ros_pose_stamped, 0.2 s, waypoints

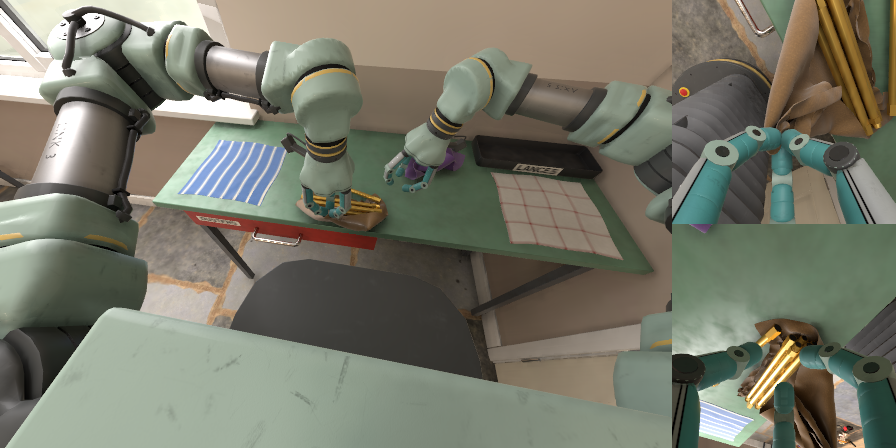R 516 -74 842, -1 29 -96, -100 6 2, 34, tips 0 -29 146, 20 12 145, -20 12 145. L 374 75 877, 4 1 -100, 100 0 4, 1, tips 0 6 148, 9 -6 147, -8 -7 147. Base. Head 10 56. Camera 96 12 1243, 55 10 -83, 17 -99 0
right_pose: {position: {x: 0.5158, y: -0.0736, z: 0.8424}, orientation: {x: -0.677, y: 0.722, z: 0.108, w: 0.098}}
right_gripper: {position: 0.0344}
right_thumb: {thumb_x: 0.0000, thumb_y: -0.0289, thumb_z: 0.1459}
right_index: {index_x: 0.0201, index_y: 0.0118, index_z: 0.1452}
right_middle: {middle_x: -0.0201, middle_y: 0.0118, middle_z: 0.1451}
left_pose: {position: {x: 0.3743, y: 0.0749, z: 0.8774}, orientation: {x: 0.705, y: 0.709, z: 0.016, w: 0.011}}
left_gripper: {position: 0.0014}
left_thumb: {thumb_x: 0.0000, thumb_y: 0.0056, thumb_z: 0.1478}
left_index: {index_x: 0.0085, index_y: -0.0059, index_z: 0.1474}
left_middle: {middle_x: -0.0078, middle_y: -0.0065, middle_z: 0.1475}
base: {forward: 0.0000, left: 0.0000, turn_left: 0.000}
head: {pan: 0.173, tilt: 0.976}

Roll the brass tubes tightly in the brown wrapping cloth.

right_pose: {position: {x: 0.5205, y: -0.0423, z: 0.8424}, orientation: {x: -0.670, y: 0.731, z: 0.094, w: 0.086}}
right_gripper: {position: 0.0042}
right_thumb: {thumb_x: 0.0000, thumb_y: -0.0195, thumb_z: 0.1432}
right_index: {index_x: 0.0118, index_y: 0.0066, index_z: 0.1410}
right_middle: {middle_x: -0.0119, middle_y: 0.0066, middle_z: 0.1409}
left_pose: {position: {x: 0.3448, y: 0.0698, z: 0.8574}, orientation: {x: 0.705, y: 0.709, z: 0.015, w: 0.010}}
left_gripper: {position: 0.0450}
left_thumb: {thumb_x: 0.0000, thumb_y: -0.0273, thumb_z: 0.1233}
left_index: {index_x: -0.0286, index_y: 0.0158, index_z: 0.1120}
left_middle: {middle_x: 0.0283, middle_y: 0.0160, middle_z: 0.1122}
base: {forward: 0.0002, left: 0.0000, turn_left: 0.000}
